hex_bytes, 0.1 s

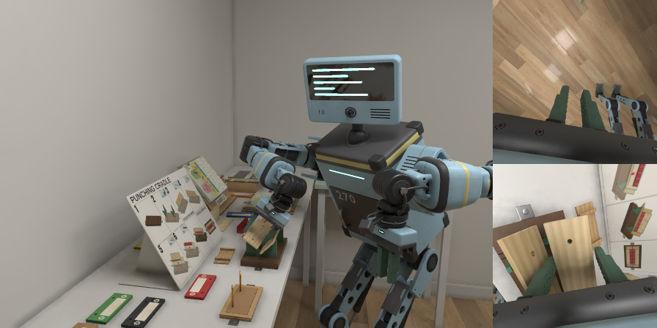R 28 481 1238, -55 83 13, -80 -56 20, 62. L 317 423 839, 0 100 1, -37 0 93, 20. Base. Camera 562, 0 19 98, 100 1 0

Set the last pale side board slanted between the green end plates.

7FF7FE7D58008008006FD800800800800800800D0D800800800
